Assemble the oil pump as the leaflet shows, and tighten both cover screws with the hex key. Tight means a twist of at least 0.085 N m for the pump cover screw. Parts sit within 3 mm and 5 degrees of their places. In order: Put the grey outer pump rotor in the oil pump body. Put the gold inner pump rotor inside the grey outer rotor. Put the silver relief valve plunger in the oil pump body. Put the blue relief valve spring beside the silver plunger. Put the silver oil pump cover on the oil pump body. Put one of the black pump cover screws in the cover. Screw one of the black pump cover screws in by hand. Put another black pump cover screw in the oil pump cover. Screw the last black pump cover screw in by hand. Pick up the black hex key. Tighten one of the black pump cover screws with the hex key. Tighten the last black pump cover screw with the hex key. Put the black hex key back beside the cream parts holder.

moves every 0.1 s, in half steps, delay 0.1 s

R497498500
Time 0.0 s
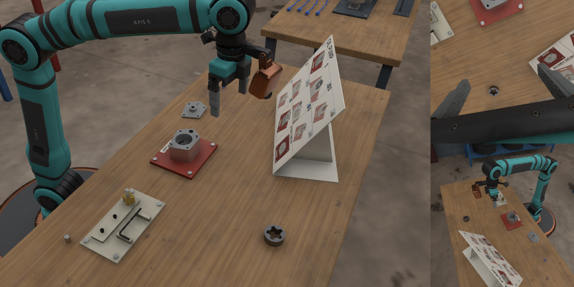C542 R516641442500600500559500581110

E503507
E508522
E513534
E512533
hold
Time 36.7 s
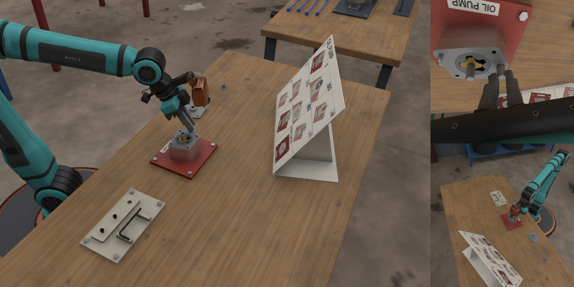C542 R490689478548588496508500600013

R498514500
hold
hold
hold
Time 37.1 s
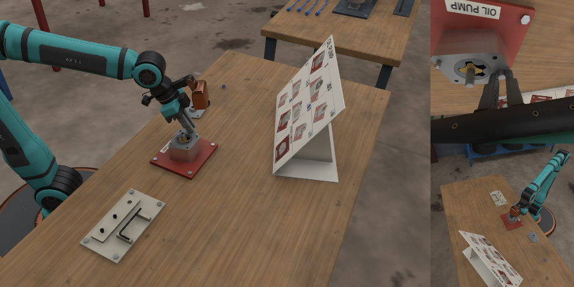C542 R490691477548588496508500600013

hold
R498498500500500500510
hold
hold
hold
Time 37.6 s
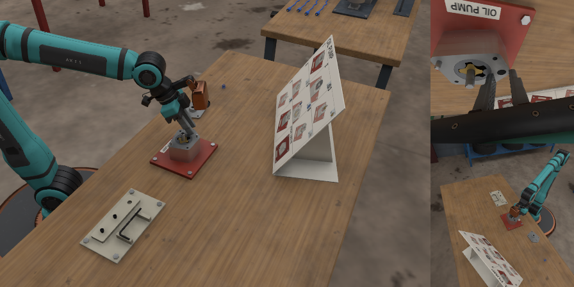C542 R490692477548588496508500600023

hold
hold
R500480502500498500509
R501464508
R509454531500494500500
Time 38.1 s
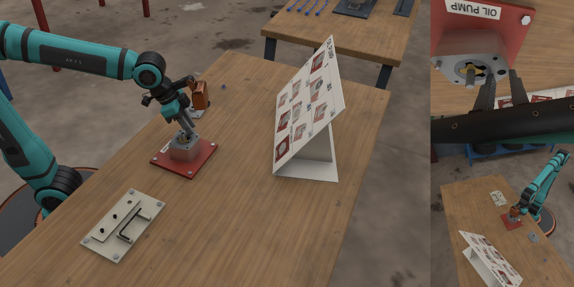C542 R490692477548588496508500600023

R517458561500490500500
R529472594500484498500
R535486616500480498500
R539496631500478498500
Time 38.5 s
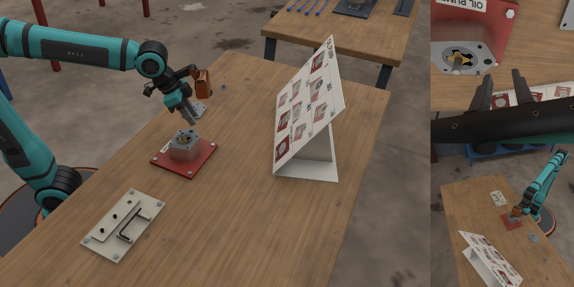C542 R493685484548588498504500600032

R539502638502478498500
R541506641502476498500
R541506642502476498500
R541508642502474498500
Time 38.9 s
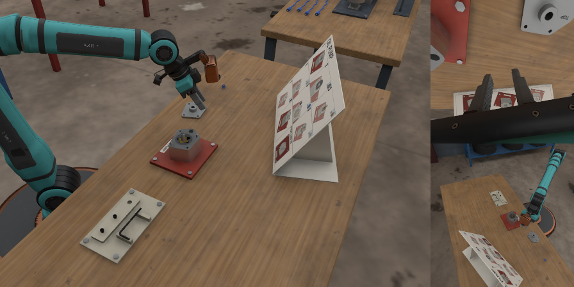C542 R499685505549587503492500600032

R541508641502476498500
R542506642503476496500
R542506642503476496500
R540506641503476496500
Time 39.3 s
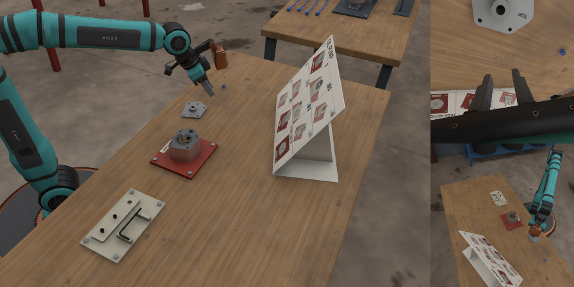C542 R506687526548587510479500598032

R540508639502474499500
R539510637502476499500
R537514629503476499500
R530522612501480498500
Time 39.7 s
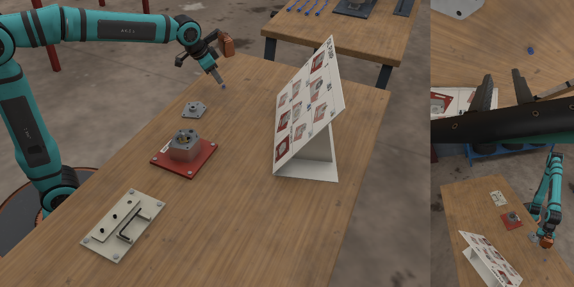C542 R513688548548586516467500594032

R525528591501484496500
R516536561501490498500
R509536535503494499500
R502526514
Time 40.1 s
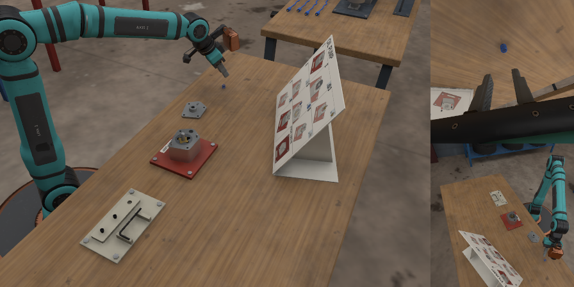C542 R517692564547586521458501591032

hold
hold
hold
hold
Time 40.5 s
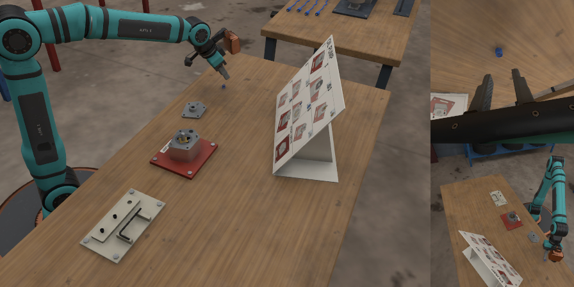C542 R518696566546586522457500590032

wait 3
R496496498
hold
hold
R496512500
R496528500
R494542499
R496546500
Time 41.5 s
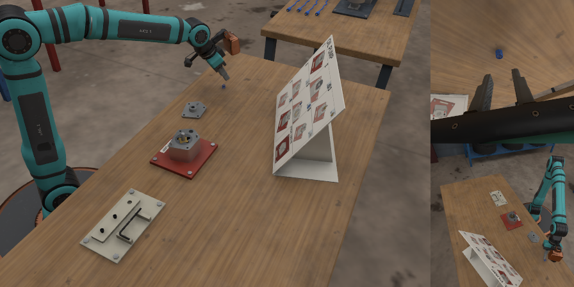C542 R517697566546586522457500590032

R496542500
R496538500
R496524498
hold
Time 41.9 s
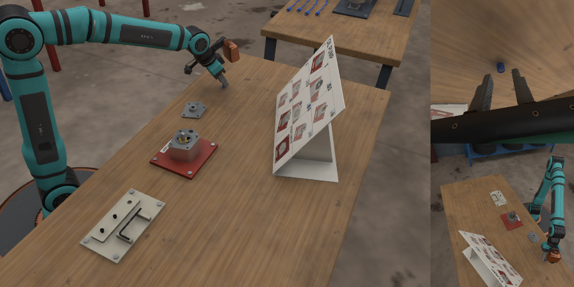C542 R517704566546586522457500590032

hold
hold
hold
R497498501500500500468
hold
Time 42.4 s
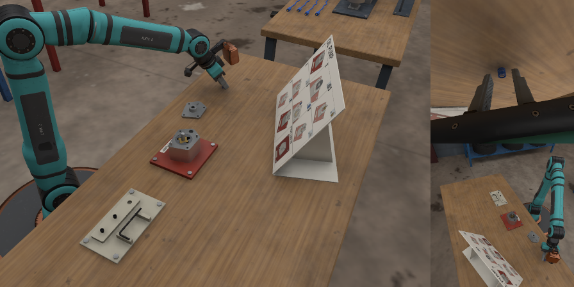C542 R517706566546586522457500590032

hold
hold
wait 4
R496480494
R493464486500502500500
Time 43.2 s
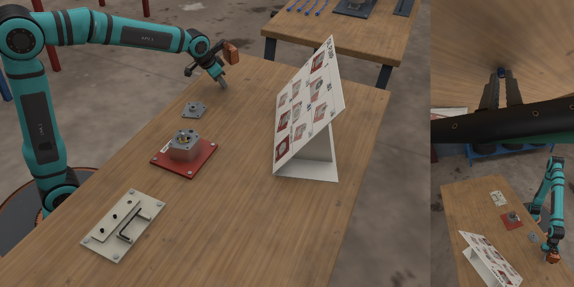C542 R517706566546586522457500590012

R487450463500504500500
R479448437500508500500
R471452407498512499500
R464456387498516499500
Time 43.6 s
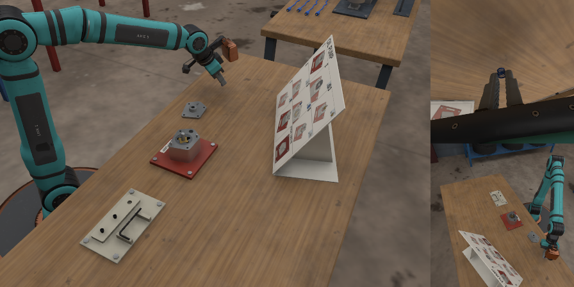C542 R516701562547586522459500591012

R457462372498518499500
R456466365500520500500
R455466361500520500500
R456468361500520500500
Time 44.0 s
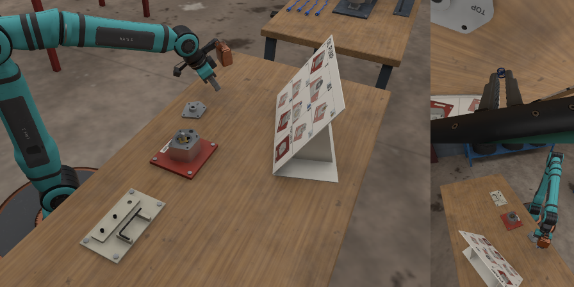C542 R510695543548586517467500594012

R455468361498518499500
R455468362498518499500
R455468361498520499500
R454468361498520500500
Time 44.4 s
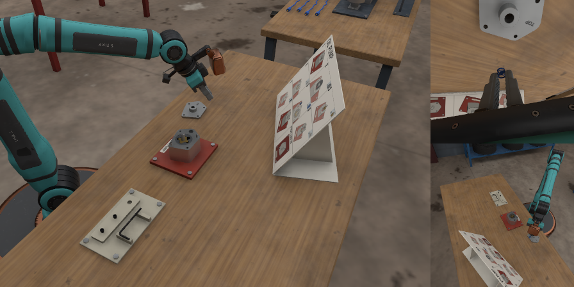C542 R503690519550586512477499597012

R455466361498520500500
R455468361498520500500
R455472365498518502500
R457478371498518500500
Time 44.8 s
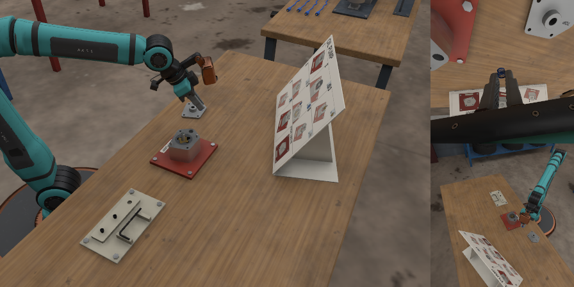C542 R496685497551585507488499599012

R462494387498516500500
R470510407498514500500
R480526438
R490534467
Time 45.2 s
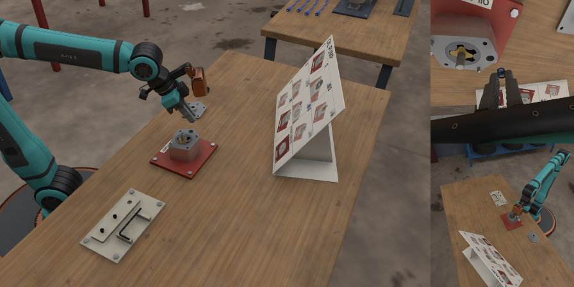C542 R491684480552585503496499600012

R494526490
R498514498
hold
hold
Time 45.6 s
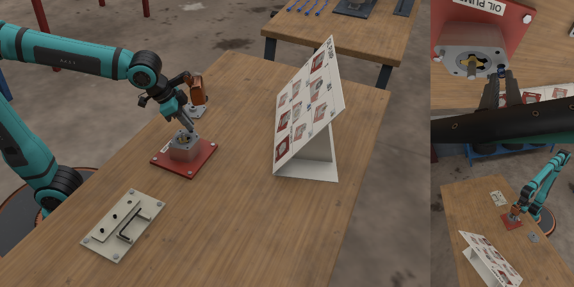C542 R490688477552586502497500600012

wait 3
R498504502
R498508502502500502500
R498514502
R498514502
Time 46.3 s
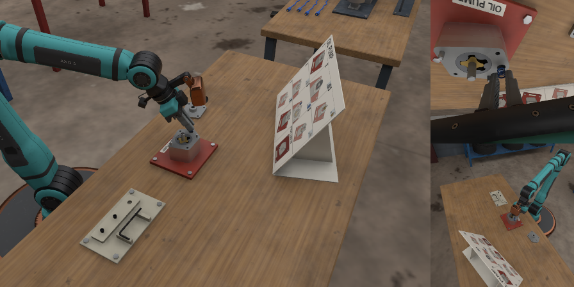C542 R490689477551586502497500600012

R498510502500500500500
hold
hold
hold
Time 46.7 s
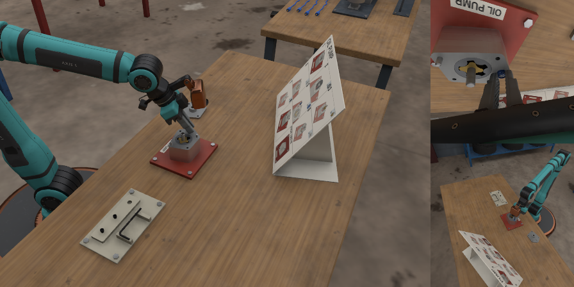C542 R490691478551586502497499600012

hold
hold
R498498500500500500511
hold
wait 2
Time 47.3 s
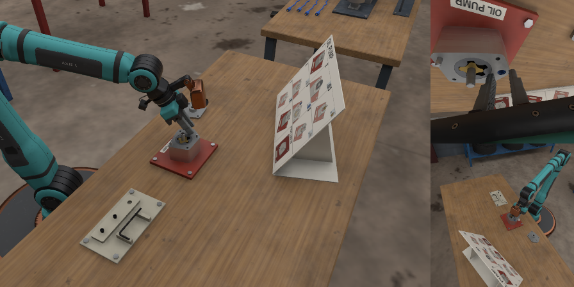C542 R490691478551586502497499600023

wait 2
R500480504500500500510
R500464510
R499456536500496500500
R496462566500494500500
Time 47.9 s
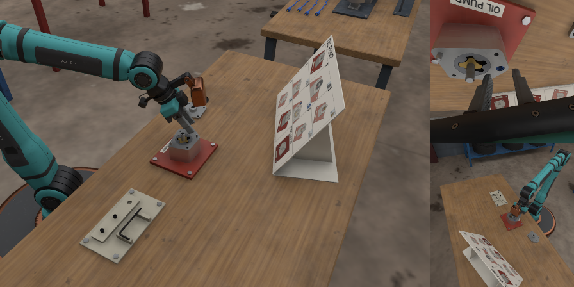C542 R490688478551586502497499600033

R495478600500490500500
R497490624500488500500
R496502638500488502500
R496510644500486502500
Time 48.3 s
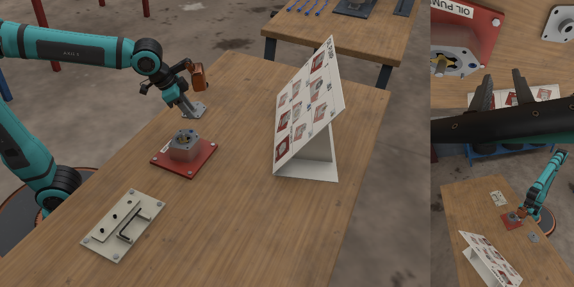C542 R490685493551586504492500600033

R494516644500486502500
R494522638500486502500
R493528620500488500500
R496536598502490500500
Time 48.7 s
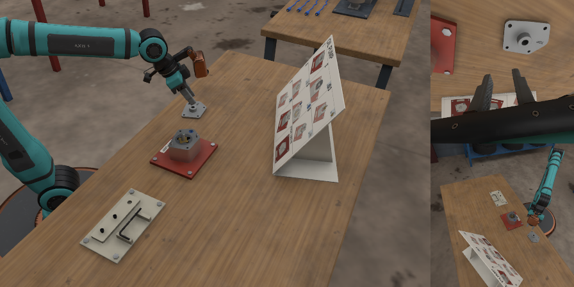C542 R489687515549587507485501599033

R496540566
R498542538
R497530516
hold
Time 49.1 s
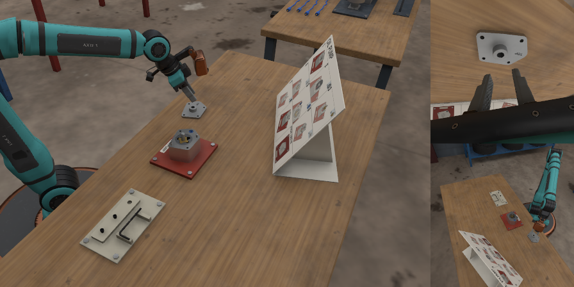C542 R489693525549587509482500598033

hold
hold
hold
R498514502500500500515
R498530502
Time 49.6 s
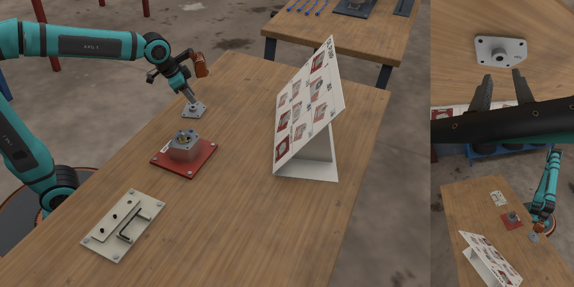C542 R489695525549587509482500598033

R498544502
R498546502
R496542499
R496536499
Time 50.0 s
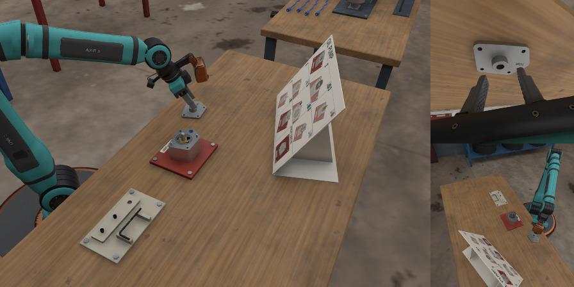C542 R489701525549587509482500598048

R496524499
hold
hold
hold
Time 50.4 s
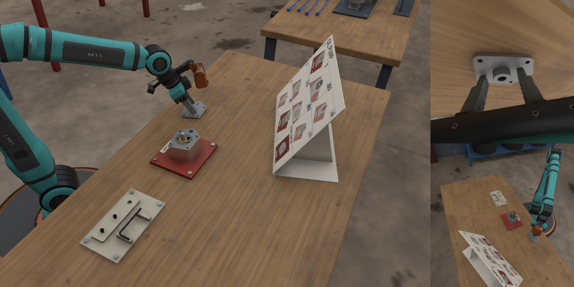C542 R489705525549587509482500598048

hold
R498498500500500500460
R498498500500500500460
R498498500500500500467
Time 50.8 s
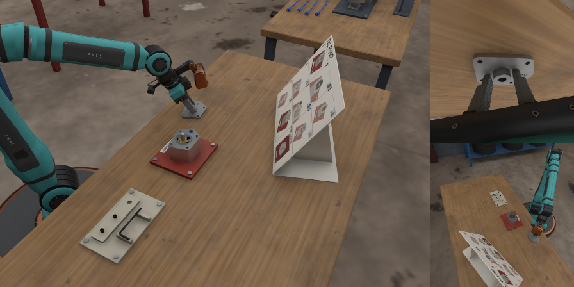C542 R489706525549587509482500598027

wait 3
R499480496
R498462487
R496442465500502500500
R493434438500504500500
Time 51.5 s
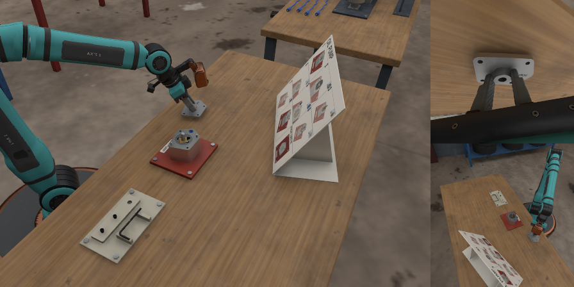C542 R489703524549587509482500598027

R491430407500506500500
R488430386498506500500
R487432372498508498500
R488432364498508498500
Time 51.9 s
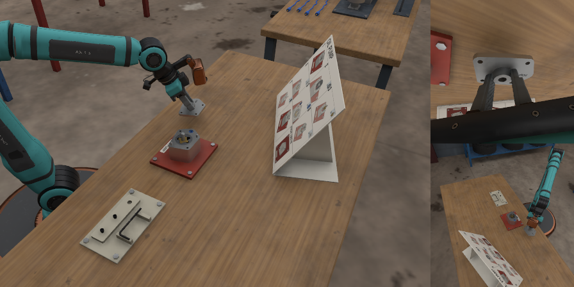C542 R488693511548587508484499599027

R487434362498510498500
R488436361498508500500
R488438363498508500500
R490444368500508500500
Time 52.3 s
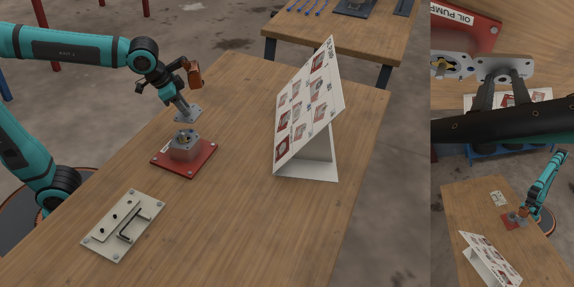C542 R486683489549587506489499599027

R489462380500508500500
R490482396498508500500
R492508431
R495526461
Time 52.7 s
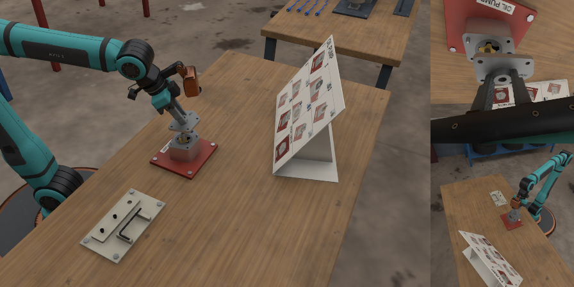C542 R485678471550587505492499600027

R497526486
hold
hold
hold
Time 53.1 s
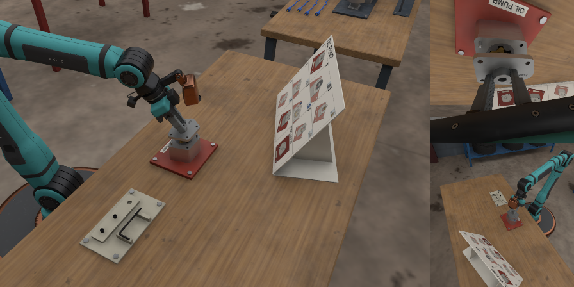C542 R485681468550587503493500600027

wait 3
R498498502
hold
hold
R498504502
R498508502
R498516502
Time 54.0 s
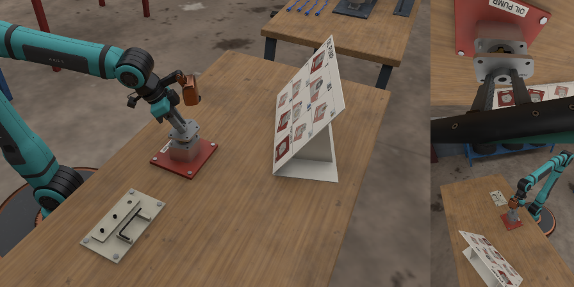C542 R485682468549587503493500600027

R498518502
R498520500
R498520500
R498520500
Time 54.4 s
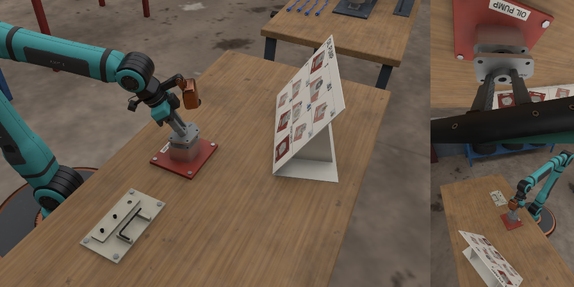C542 R485685468549587503493500600027

R498520502
R498518502
R498516502
R498510502
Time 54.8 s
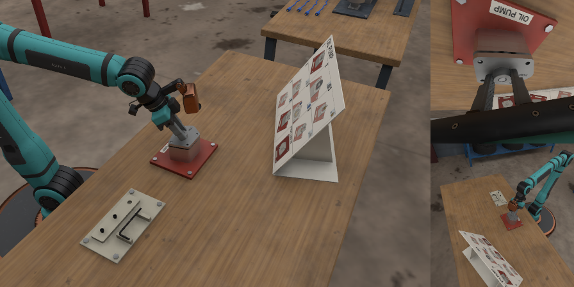C542 R485689468549587503493500600027

hold
hold
R498502502502500500510
hold
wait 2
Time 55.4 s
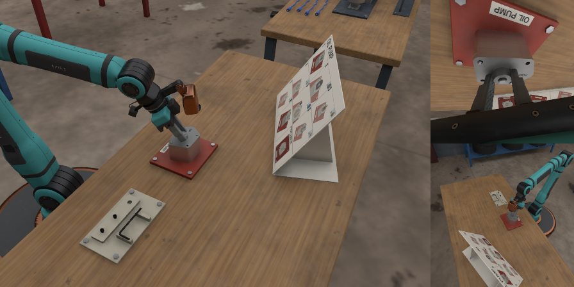C542 R485689468550587503493500600027

hold
hold
R498500502500500500500
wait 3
R498480500500500500494
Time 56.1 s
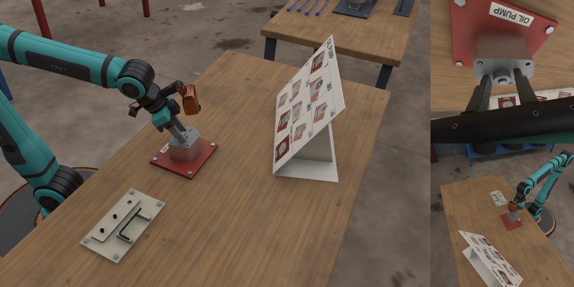C542 R484690468550587504493500600037

R496462496500498502500
R482450477500486506500
R463452449499472512500
R440470419496456520500
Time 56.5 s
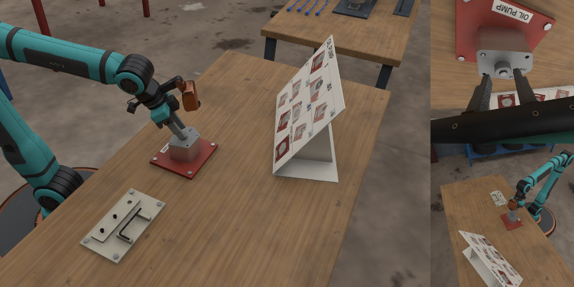C542 R483685466548587505490500600031

R426486396493444525500
R416502383491436529500
R413508376489432528500
R411512370485432529500
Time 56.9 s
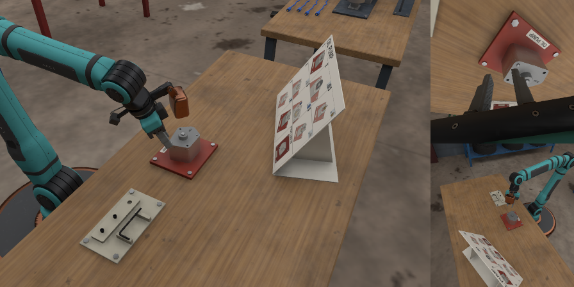C542 R473683451534593514462500593031

R410512367483432527500
R409514366480432526500
R409514366478432524500
R409514366476432522500
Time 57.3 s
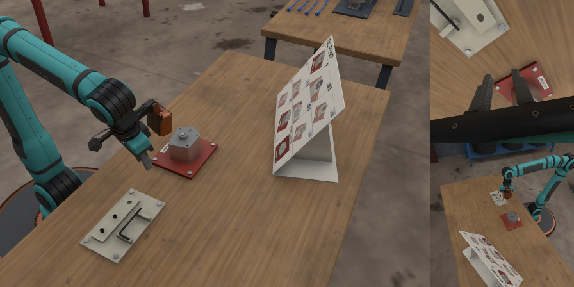C542 R459685430516598515431500573031

R415518371474434519500
R425526384474442516500
R438534402477452513500
R457538435484468509500
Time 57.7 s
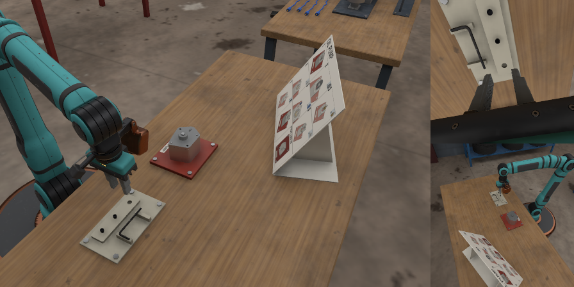C542 R447688410504600506411501545031

R475540461490482507500
R489530483
R495518493496496501500
hold
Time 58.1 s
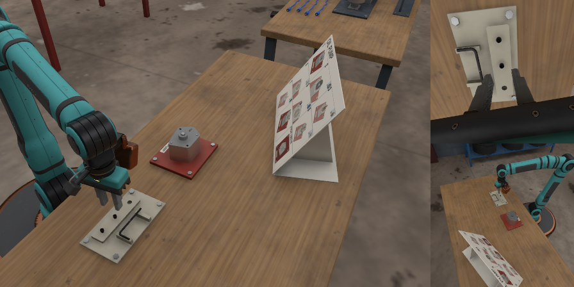C542 R443694404500600501406500535031

hold
hold
hold
R499514503
R501528502
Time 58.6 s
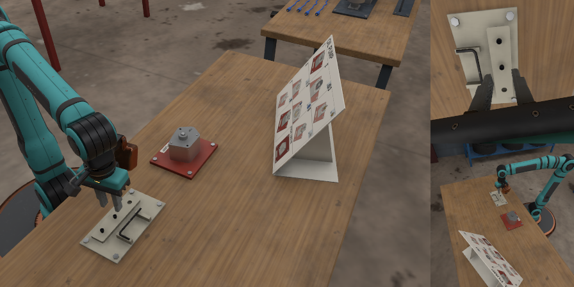C542 R442694404500600500406500534031

R501542502
R501546502
R499544503
R499536503
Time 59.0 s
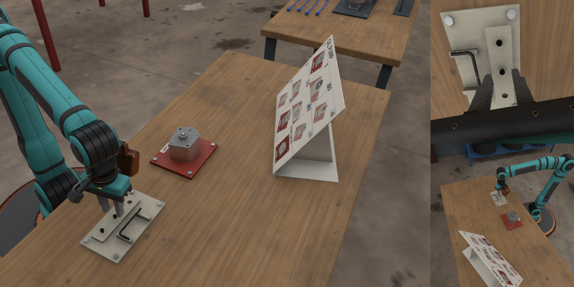C542 R443701404500600500406500535031

R498524501
hold
hold
hold
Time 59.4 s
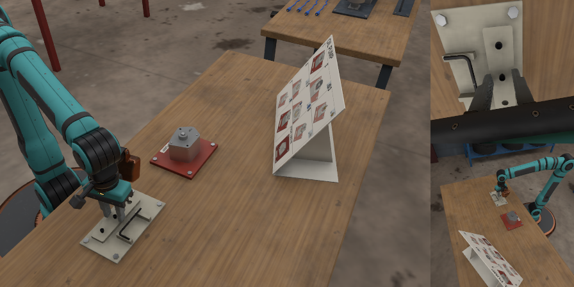C542 R443705404500600500406500535031

hold
R499498503500500500469
hold
hold
hold
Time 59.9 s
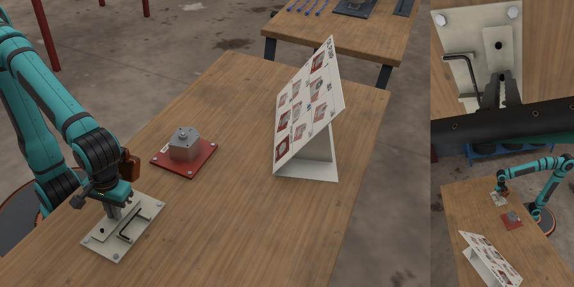C542 R443705404500600500406500535009

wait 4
R500478500
R502458506500498500500
R512442527500488500500
R526438554500474500500
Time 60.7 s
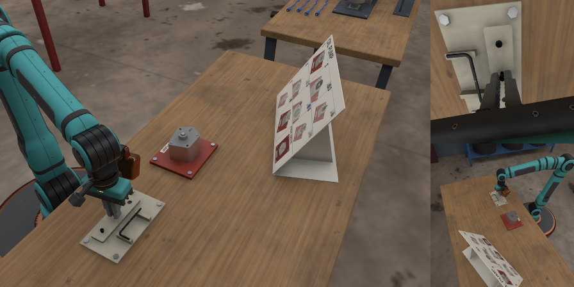C542 R443702404500600500406500534009

R541442585500458500500
R553452609500446500500
R560458623500438500500
R566464633502434500500
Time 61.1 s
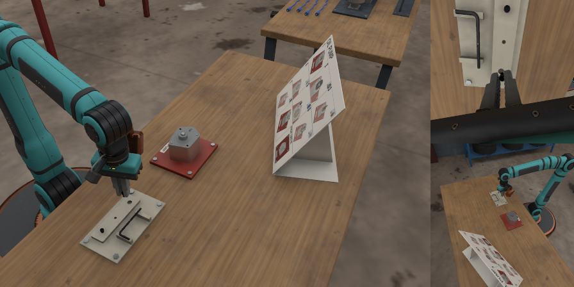C542 R449693416500600499401500513009

R566466635502432500500
R568468636502432500500
R566468637502432498500
R566468636502432498500
